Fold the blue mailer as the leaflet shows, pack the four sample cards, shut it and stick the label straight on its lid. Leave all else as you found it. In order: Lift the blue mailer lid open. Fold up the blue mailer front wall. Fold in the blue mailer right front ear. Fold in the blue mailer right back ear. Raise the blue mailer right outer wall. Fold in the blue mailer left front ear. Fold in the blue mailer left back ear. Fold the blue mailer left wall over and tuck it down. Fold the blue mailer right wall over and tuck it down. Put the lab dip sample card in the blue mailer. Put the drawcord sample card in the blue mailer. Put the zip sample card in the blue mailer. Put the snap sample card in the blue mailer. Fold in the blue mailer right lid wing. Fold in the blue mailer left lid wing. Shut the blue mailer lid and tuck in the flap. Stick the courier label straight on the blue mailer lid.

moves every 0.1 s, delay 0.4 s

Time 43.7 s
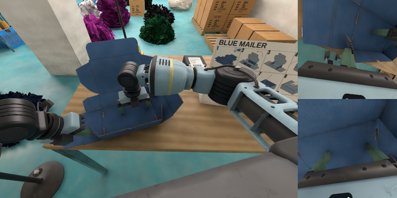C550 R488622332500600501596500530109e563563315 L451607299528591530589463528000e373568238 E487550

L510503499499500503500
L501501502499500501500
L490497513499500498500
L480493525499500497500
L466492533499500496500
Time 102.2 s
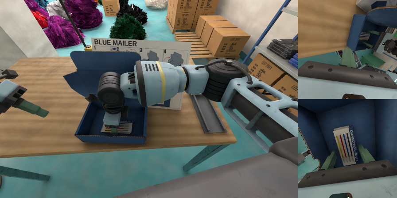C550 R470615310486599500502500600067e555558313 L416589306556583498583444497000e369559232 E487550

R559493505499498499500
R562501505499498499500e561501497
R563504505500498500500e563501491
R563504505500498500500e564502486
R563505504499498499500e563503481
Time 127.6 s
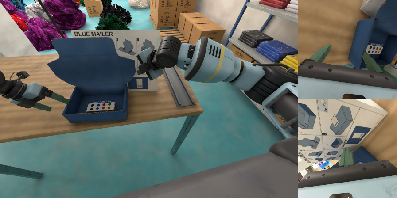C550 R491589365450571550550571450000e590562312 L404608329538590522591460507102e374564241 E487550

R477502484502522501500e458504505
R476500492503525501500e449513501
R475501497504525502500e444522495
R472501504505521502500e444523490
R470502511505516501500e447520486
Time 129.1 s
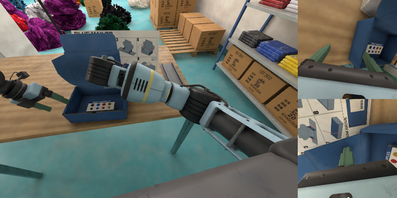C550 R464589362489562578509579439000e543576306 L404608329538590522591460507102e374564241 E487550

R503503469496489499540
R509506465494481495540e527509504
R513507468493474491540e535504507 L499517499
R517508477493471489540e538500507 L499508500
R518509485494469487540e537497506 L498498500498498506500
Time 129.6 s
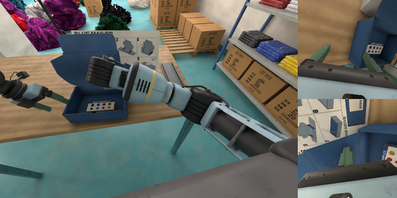C550 R464589356483564575514577438003e546579306 L404608329538590522591460507102e374564241 E487550

R519509490495468487540e535493506 L496488503498496504500
R521509490495468487539e533491505 L494478506499492499460
R522508490495469487500e529490504 L490475510499485491460
R522508490495469487500e525490503 L485476514499478485460
R522509490495469487500e521490502 L483479518499475483460
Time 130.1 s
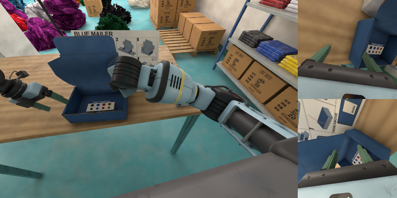C550 R472592344464575556556565448068e562579308 L404607329535591521592463509100e374564241 E487550

R522510491496470487500e517490502 L483480523500474483460
R519517492496474489500 L485484532503473485460
R515524493497480492500 L488488540505473488460
R509524497498489496500 L496493543506477492500e508500513
R503522499 L504496541505483496500
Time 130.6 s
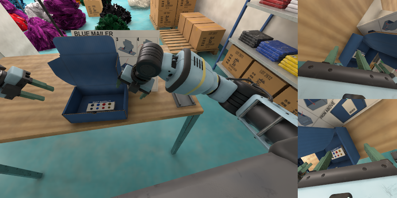C550 R485597338461589524591541492100e578573311 L396593338547581535569442543040e374561242 E487550

R500521499 L512498533503490498500
R500519500 L518500521
R501519500 L515501501
L511502484501499501500
L512503475501496501500
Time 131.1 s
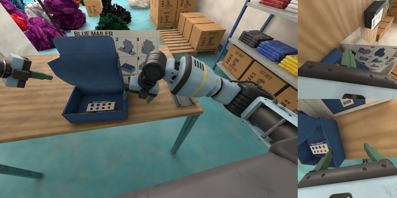C550 R489608336464592514593535509100e581576309 L394588357541571557541430558000e377561248 E487550

L519503474500492500500
L525503479500486499500
L526503486501479499500
L526504493503476499500e499508494
L525503499504475499500
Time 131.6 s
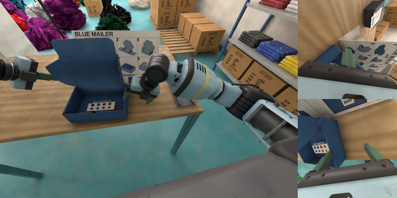C550 R489608337459590514591540509100e584578309 L402588352537570561538429560000e376562245 E487550

L527502508505477499500
L529502517505481499500
L525502524504487499500
L518503528503494500500
L511502529502498500500
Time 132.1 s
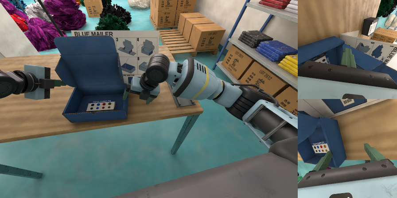C550 R489608337459590514591540509101e583578309 L416588347507565575507424565000e374566240 E487550

L506501527
L503500518
hold
hold
hold
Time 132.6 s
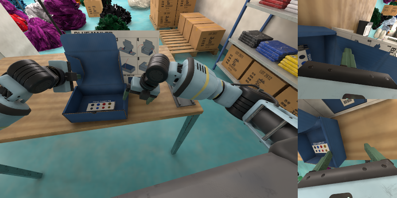C550 R489608337459590514591540509101e583578308 L424589359498562579498421562000e382571251 E487550

hold
L501502487498504500500e490495490
L503500472496508500540e483492481
L507489466493508499540e485487485
L512474470490505498540
L516459485489499498540
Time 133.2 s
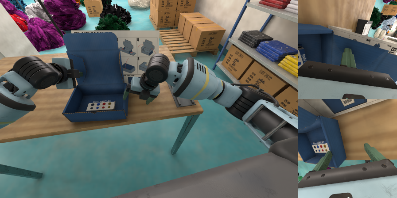C550 R489608337459590514591540509101e583578308 L425588361499562579499421562000e384571254 E487550

L518450500489493497540
L519445508489491497534e525464538
L520447510489492497500e530459538
L520454518488494498500
L520463527488497498500
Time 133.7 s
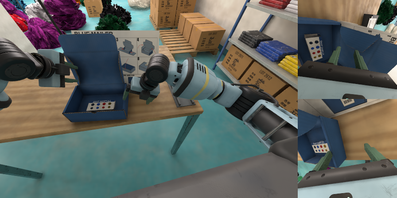C550 R489608337459590514591540509101e583578309 L431575347506572569501431572049e380563252 E487550

L519472530489499499500
L516481528490500499500
L514486526491500499484
L510499522492500500500
L507517516493501500500
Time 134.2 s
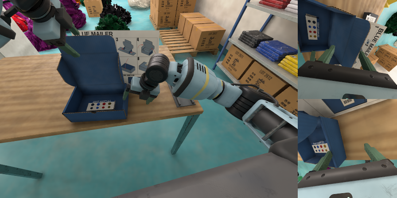C550 R489608337459590514591540509101e583578308 L442549356503585552490448585076e398543272 E487550

L503528511495501500500
L501529508497500500460
L500520500502499500460
L501509490508499501463
L499502484513499501500e462515487
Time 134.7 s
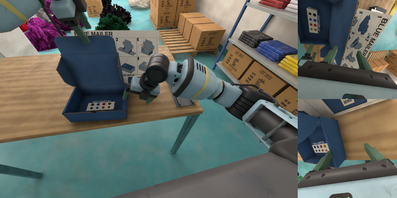C550 R489608337459590514591540509101e583578308 L449549366504593537491463593060e419532282 E487550

L500501482515499501500
L500504487518499501494
L499507495523498501494
L499509501526498501495
L498511505527498502500
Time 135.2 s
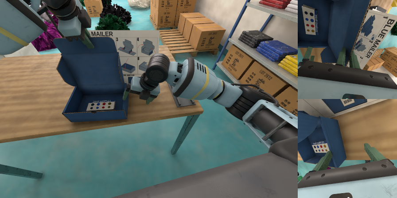C550 R489608337459590514591540509101e583578308 L450555362502588548490452587013e411540279 E487550

L498509507528497502500
L498510508527497501500
L499508507521498501500
L499505504511499500490
hold
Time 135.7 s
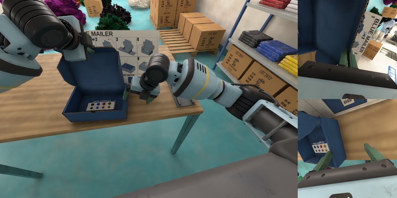C550 R489608337459590514591540509101e583578308 L450558359498559581491419558004e396553270 E487550

hold
L504497492490501494540
L508494478480502490540
L511498465476503490539
L510503456475503492500e498487500
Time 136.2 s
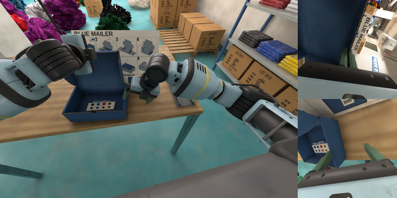C550 R489608337459590514591540509101e583578308 L450560360495538592492408537003e392562265 E487550

L507511450477503495500e493492495
L504519447480503497500e490499491
L503529448481503498500e489507489
L502535452482503498500e490512488
L502542458483503499500e491516488
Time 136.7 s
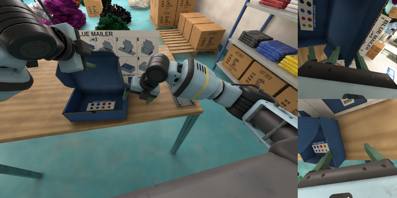C550 R489609337459590514591540509101e583578308 L454560343506569572483429569045e392557266 E487550

L502546465484503499500
L501543476486502499500
L500537487489502499500
L500533498490502499500
L499530507491501499500
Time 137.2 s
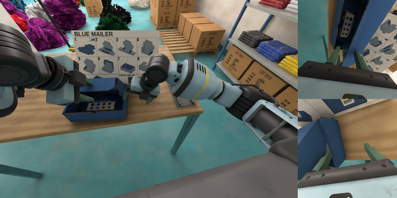C550 R489608337459590514591540509101e583578308 L456577316512588547485455588045e387560261 E487550

L498524516494501500500
L498520521496501500500
L499518516
L499518507
L500518502e498505495
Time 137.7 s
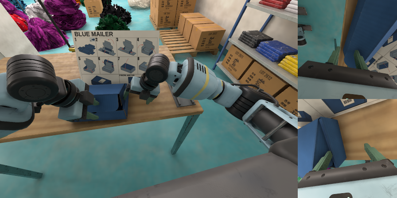C550 R489608337459590514591540509101e583578309 L456594312514595529487472595044e386569258 E487550

L500517502
L500510499
L500504495
L500501493
L500500493
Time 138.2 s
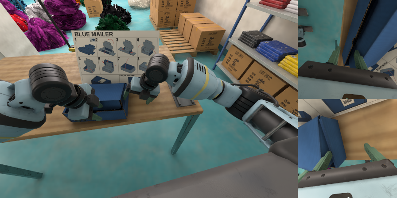C550 R489609337459590515591540509101e583578309 L456602316515595527488475596043e388572258 E487550

L500500496
hold
hold
hold
hold
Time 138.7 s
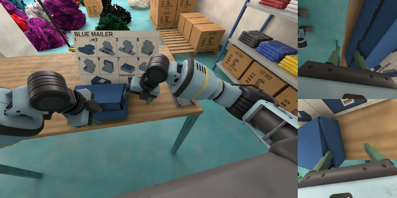C550 R489609337459590514591540509101e583578308 L456603311515595527488474596045e386573255 E487550

L499501502
L498501503
L498501503
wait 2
L500486501497500500500
L500471501494501499500
L500462505491502499500
